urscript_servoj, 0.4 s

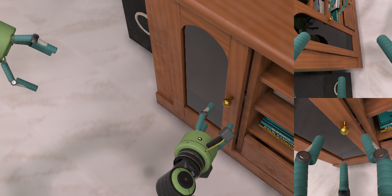R joints 43 36 -62 111 0 -56 -116, 608 -80 432, 89 24 -40, 24 -97 -4, 63. L joints 20 48 20 123 103 -92 134, 418 231 609, 38 -77 -51, -92 -24 -32, 102. Torso joints 221. Camera 186 -362 1484, 31 37 -88, 66 -75 -9
servoj([0.7495, 0.6266, -1.0867, 1.9288, 0.0001, -0.9857, -2.0273]) # right
rq_move(97) # right
servoj([0.3411, 0.8457, 0.3498, 2.1436, 1.8058, -1.6031, 2.3456]) # left
rq_move(0) # left
set_torso([0.221])

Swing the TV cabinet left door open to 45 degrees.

servoj([0.7492, 0.5408, -1.1015, 1.7761, -0.0870, -0.9392, -2.0090]) # right
rq_move(105) # right
servoj([0.3407, 0.8450, 0.3503, 2.1431, 1.8064, -1.6031, 2.3447]) # left
